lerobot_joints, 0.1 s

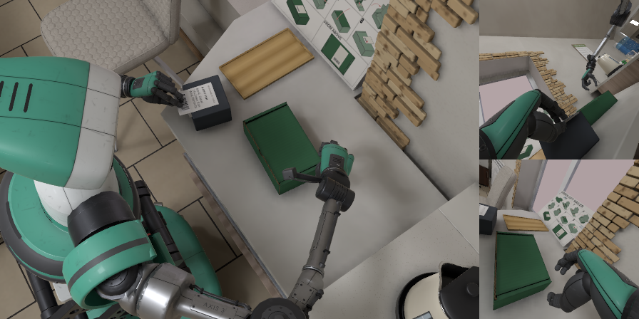R joints 110 55 -115 99 112 -26 -12, 570 -130 861, 1 24 -97, 72 67 17, 44, tips 15 17 125, 24 76 126, 6 76 125, -10 40 66, -21 39 60. L joints -37 24 22 114 -34 56 64, 346 253 802, 66 -59 -47, -35 31 -88, 0, tips 15 -40 124, 25 -52 126, 6 -52 124, -9 -40 59, -21 -40 53. Torso joints 198. Base. Camera 186 -526 2041, 16 39 -90, 88 -48 -5
{"right_j1.pos": 109.5, "right_j2.pos": 55.1, "right_j3.pos": -114.6, "right_j4.pos": 98.9, "right_j5.pos": 111.5, "right_j6.pos": -26.4, "right_j7.pos": -12.0, "right_grip.pos": 46, "right_thumb_x.pos": 15.3, "right_thumb_y.pos": 17.3, "right_thumb_z.pos": 124.7, "right_index_x.pos": 23.6, "right_index_y.pos": 76.3, "right_index_z.pos": 125.6, "right_middle_x.pos": 6.0, "right_middle_y.pos": 76.2, "right_middle_z.pos": 125.2, "right_ring_x.pos": -9.6, "right_ring_y.pos": 40.1, "right_ring_z.pos": 65.8, "right_little_x.pos": -21.3, "right_little_y.pos": 39.0, "right_little_z.pos": 59.8, "left_j1.pos": -36.7, "left_j2.pos": 23.7, "left_j3.pos": 22.0, "left_j4.pos": 114.4, "left_j5.pos": -33.8, "left_j6.pos": 56.0, "left_j7.pos": 63.8, "left_grip.pos": 0, "left_thumb_x.pos": 15.4, "left_thumb_y.pos": -39.9, "left_thumb_z.pos": 123.7, "left_index_x.pos": 24.7, "left_index_y.pos": -51.9, "left_index_z.pos": 125.9, "left_middle_x.pos": 6.2, "left_middle_y.pos": -52.1, "left_middle_z.pos": 124.1, "left_ring_x.pos": -9.5, "left_ring_y.pos": -40.2, "left_ring_z.pos": 58.6, "left_little_x.pos": -21.2, "left_little_y.pos": -40.4, "left_little_z.pos": 53.1, "t1.pos": 197.8, "forward.pos": 0.0, "left.pos": 0.0, "turn_left.pos": 0.0}

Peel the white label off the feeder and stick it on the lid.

{"right_j1.pos": 109.7, "right_j2.pos": 55.2, "right_j3.pos": -114.7, "right_j4.pos": 99.1, "right_j5.pos": 111.4, "right_j6.pos": -26.4, "right_j7.pos": -11.7, "right_grip.pos": 46, "right_thumb_x.pos": 15.4, "right_thumb_y.pos": 17.1, "right_thumb_z.pos": 124.7, "right_index_x.pos": 24.2, "right_index_y.pos": 76.5, "right_index_z.pos": 125.0, "right_middle_x.pos": 6.0, "right_middle_y.pos": 76.0, "right_middle_z.pos": 125.2, "right_ring_x.pos": -9.6, "right_ring_y.pos": 40.0, "right_ring_z.pos": 65.9, "right_little_x.pos": -21.1, "right_little_y.pos": 39.0, "right_little_z.pos": 59.9, "left_j1.pos": -40.6, "left_j2.pos": 22.0, "left_j3.pos": 24.4, "left_j4.pos": 116.1, "left_j5.pos": -32.9, "left_j6.pos": 58.6, "left_j7.pos": 62.5, "left_grip.pos": 0, "left_thumb_x.pos": 16.7, "left_thumb_y.pos": -55.6, "left_thumb_z.pos": 117.7, "left_index_x.pos": 21.3, "left_index_y.pos": -42.1, "left_index_z.pos": 121.8, "left_middle_x.pos": 5.4, "left_middle_y.pos": -46.5, "left_middle_z.pos": 121.3, "left_ring_x.pos": -9.5, "left_ring_y.pos": -41.0, "left_ring_z.pos": 57.0, "left_little_x.pos": -21.1, "left_little_y.pos": -40.9, "left_little_z.pos": 52.3, "t1.pos": 197.7, "forward.pos": 0.0, "left.pos": 0.0, "turn_left.pos": 0.0}
